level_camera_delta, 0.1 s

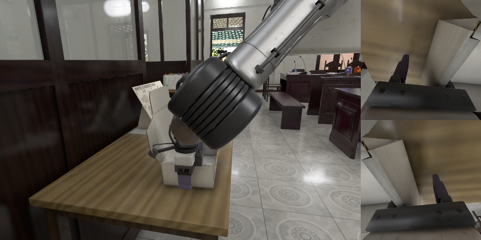R 71 355 888, -1 100 -1, 21 1 98, 49. L 12 355 614, 0 100 2, 21 -2 98, 49. Base. Camera 1172, -1 26 97, 100 3 0

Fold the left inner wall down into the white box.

R500501510501500500498 L497501490498500500498
